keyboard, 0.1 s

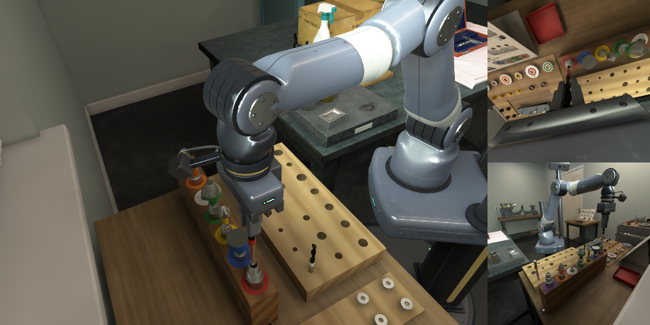R -16 420 323, -1 100 -1, -46 0 89, 12. Base. Camera 1506, -4 67 74, 100 6 0

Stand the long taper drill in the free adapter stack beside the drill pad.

> f5 w1 x12
